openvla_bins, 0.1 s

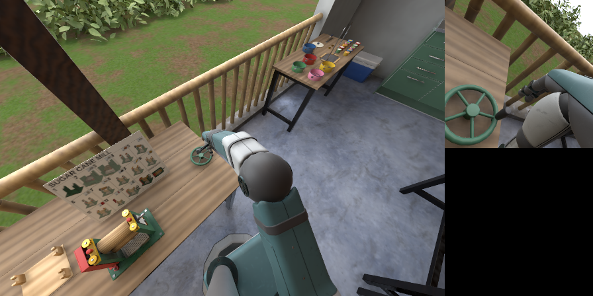R -78 -11 852, 0 54 84, -37 -78 51, 96, tips 15 -11 123, 21 104 125, 4 105 125. Base. Head 60 57. Camera 1628, 0 -54 -84

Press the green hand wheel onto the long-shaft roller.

117 131 132 128 126 125 255 128 128 128 128 128 128 128 128 128 128 128 128 128 128
